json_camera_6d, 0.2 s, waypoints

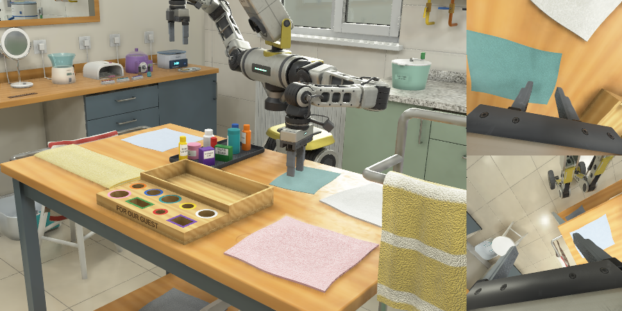R -219 -462 2184, -1 95 31, 53 27 -81, 110. L 172 38 1514, -1 95 31, -54 26 -80, 45. Base. Camera 553, 1 -95 -31
{"right": {"position": [-0.219, -0.462, 2.184], "rotation": [0.849, -0.155, 0.504, 0.528, 0.266, -0.807], "gripper": 0.110}, "left": {"position": [0.172, 0.038, 1.514], "rotation": [0.844, 0.176, -0.507, -0.536, 0.255, -0.805], "gripper": 0.045}, "base": [0.000, 0.000, 0.000]}

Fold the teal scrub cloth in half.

{"right": {"position": [-0.219, -0.461, 2.183], "rotation": [0.849, -0.155, 0.504, 0.528, 0.266, -0.807], "gripper": 0.110}, "left": {"position": [0.172, 0.074, 1.525], "rotation": [0.845, 0.176, -0.506, -0.535, 0.257, -0.805], "gripper": 0.045}, "base": [0.000, 0.000, 0.000]}
